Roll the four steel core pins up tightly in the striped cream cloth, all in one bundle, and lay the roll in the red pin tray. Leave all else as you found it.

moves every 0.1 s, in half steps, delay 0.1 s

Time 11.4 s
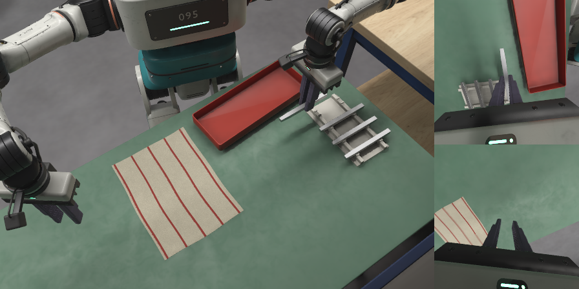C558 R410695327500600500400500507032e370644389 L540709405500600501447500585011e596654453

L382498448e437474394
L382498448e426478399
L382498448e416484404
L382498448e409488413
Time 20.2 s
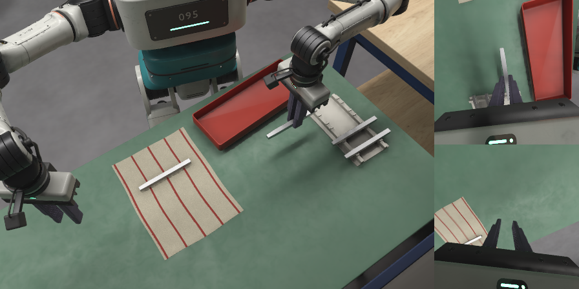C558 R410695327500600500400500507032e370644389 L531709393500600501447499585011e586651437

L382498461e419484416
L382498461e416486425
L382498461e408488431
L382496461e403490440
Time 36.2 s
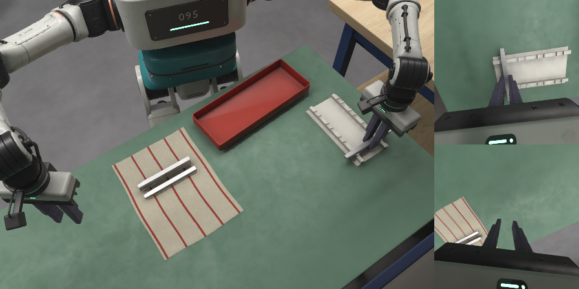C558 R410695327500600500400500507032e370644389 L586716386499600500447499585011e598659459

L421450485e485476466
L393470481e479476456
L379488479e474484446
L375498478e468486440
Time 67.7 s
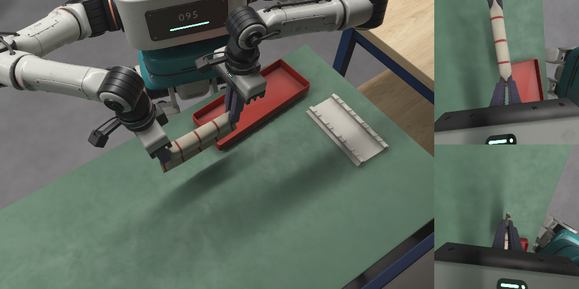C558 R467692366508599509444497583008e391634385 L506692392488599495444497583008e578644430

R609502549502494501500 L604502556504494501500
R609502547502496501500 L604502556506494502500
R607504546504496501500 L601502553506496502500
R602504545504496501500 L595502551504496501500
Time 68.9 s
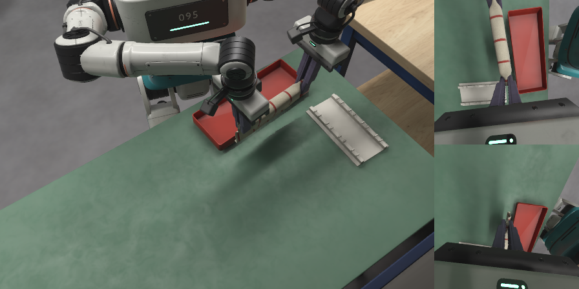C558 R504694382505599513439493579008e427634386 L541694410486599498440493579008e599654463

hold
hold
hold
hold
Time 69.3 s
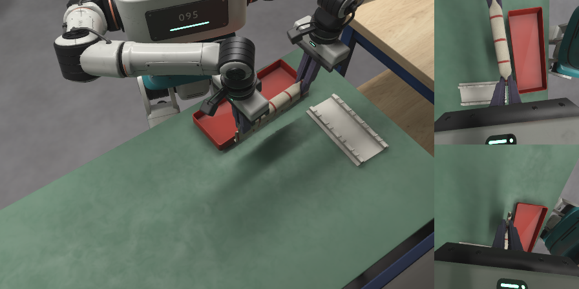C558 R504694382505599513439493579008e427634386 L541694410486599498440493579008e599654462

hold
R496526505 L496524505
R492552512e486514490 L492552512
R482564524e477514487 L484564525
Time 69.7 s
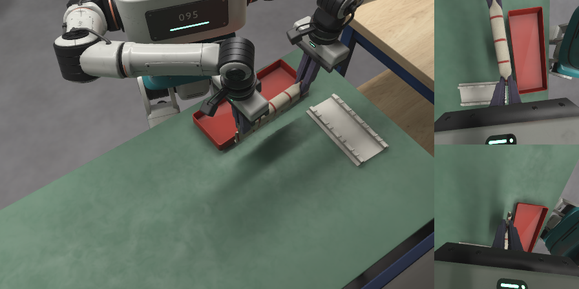C558 R504698383505599513439493579008e425635384 L541698411486599498440493579008e600656464

R473560536e470514487 L475560536
R467550542e470512489 L469550543
R467540542e469506493 L469540543
R470534539 L472534540
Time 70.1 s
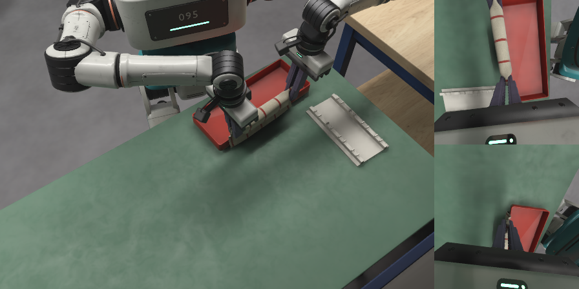C558 R498710391506599512439494579008e418638382 L535710419487599498440493579008e601659467

R473534534 L475534534
R483538522 L483538522
R492540512 L492540512
R497536503 L496536505
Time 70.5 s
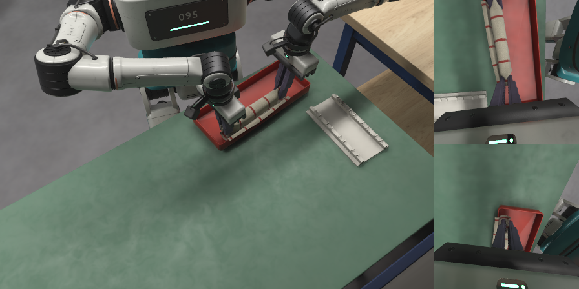C558 R493720397506599512439493579008e416640381 L530720425486599498440493579008e601662468

R499528502 L499528502
R498516499 L499516502
L501506502502500501500
L502504501
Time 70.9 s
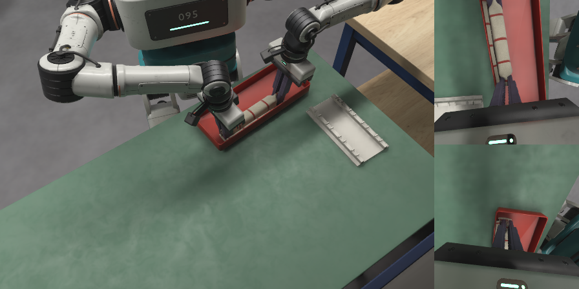C558 R493724397506599513439493579008e416642380 L530723425486599498440493579008e601663469

hold
hold
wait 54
R500506500500500500517 L501506502500500500517
hold
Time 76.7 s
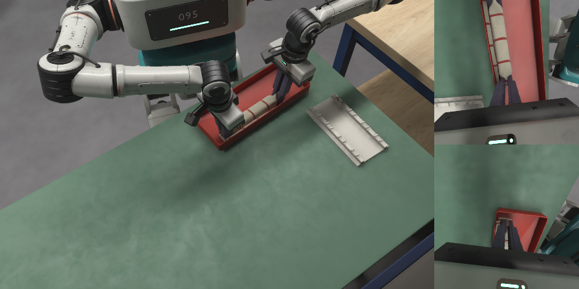C558 R493724397506599513439494579008e416642380 L530724425486599498440493579008e601663469

hold
hold
R498502499 L501502498
R498486501 L500486500
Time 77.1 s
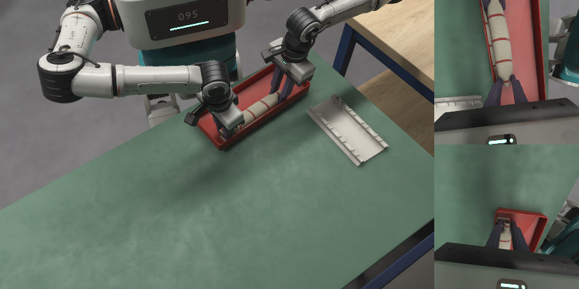C558 R493724397506599513439494579025e416642380 L530724426486599498440493579025e601663469

R498466501 L499466502
R499452502 L498452501
R499448502 L497450503
R497446503 L499448502
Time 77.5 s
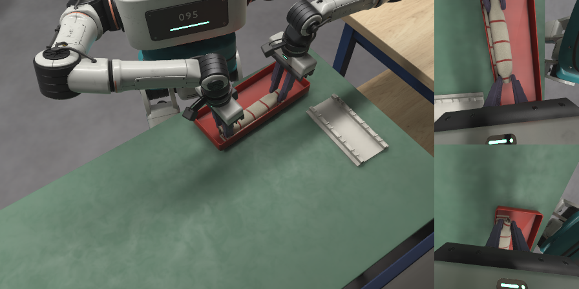C558 R493716398506599513439494579025e414638381 L530716426486599498439493579025e601660468

R499442502 L499442502e496474493
R499430502 L498428501e495466490
R500418500e501460519 L500418500
R500426500 L500428500
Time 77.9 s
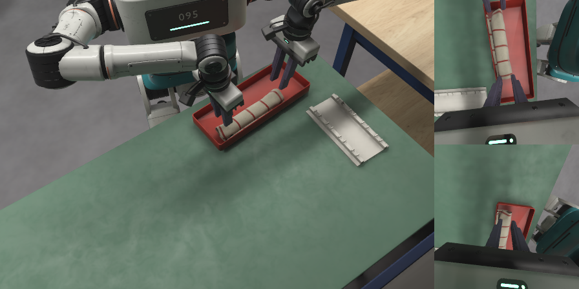C558 R492702398506599513439494579025e413631384 L530701426486599498440493579025e600654466

R499446502 L500448500
R500472500 L500472500
hold
hold
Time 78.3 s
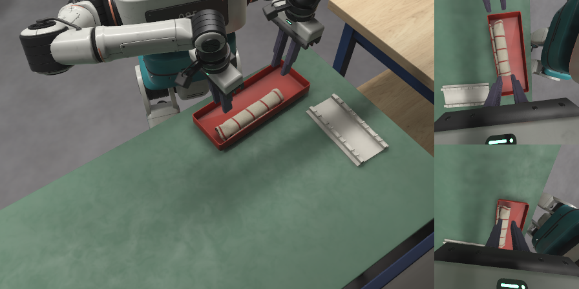C558 R492692398506599513439494579025e413628386 L530692426486599498440493579025e599651465

hold
hold
hold
hold
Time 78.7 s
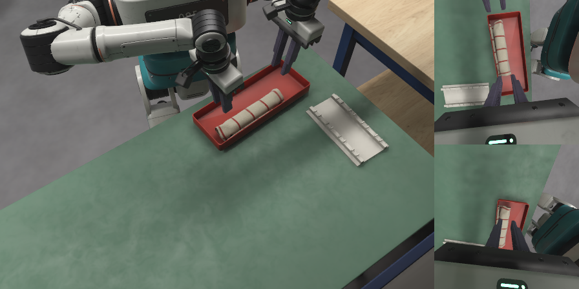C558 R492692398506599513439494579025e413628386 L530692426486599498440493579025e599651465

hold
hold
hold
hold
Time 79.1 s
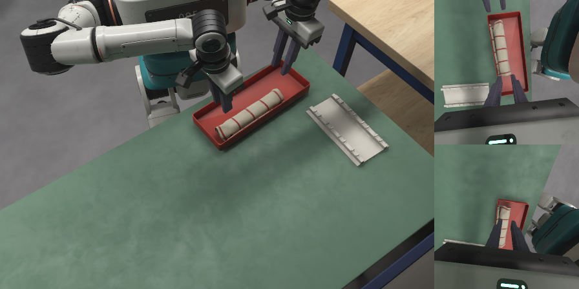C558 R492692398506599513439494579025e413628386 L530692426486599498440493579025e599651465

done
